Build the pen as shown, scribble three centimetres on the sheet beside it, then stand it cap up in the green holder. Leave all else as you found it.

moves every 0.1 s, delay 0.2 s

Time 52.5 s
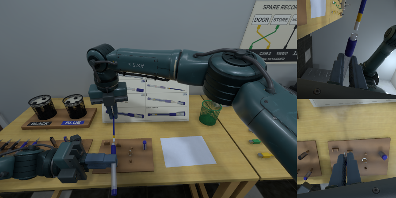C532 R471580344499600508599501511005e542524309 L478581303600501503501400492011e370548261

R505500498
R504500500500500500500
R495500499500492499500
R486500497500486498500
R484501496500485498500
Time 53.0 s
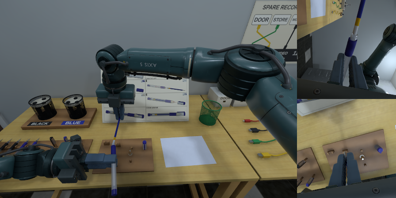C532 R475580343498600508600502500005e544524309 L478581303600501503501400492011e370548261

R488501496500488499500
R494500495500493500500
R498500495
hold
hold
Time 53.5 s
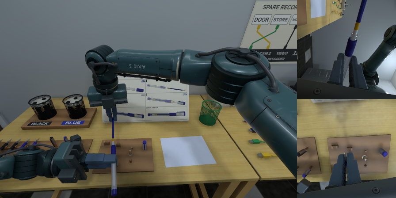C532 R469581341499600508598500521005e539525308 L478581303600501503501400492011e370548261

hold
R502501490
R504502480
R506502473
R507502469
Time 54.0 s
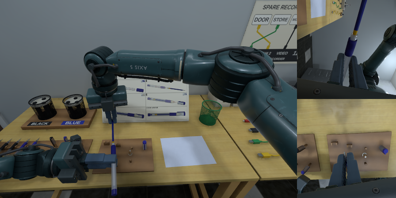C532 R470581337498600508598500521005e542524309 L478581303600501503501400492011e370548261

R507503468
R507503469
R505502476e507494499
R503501484e504495499
R502501492e502497499
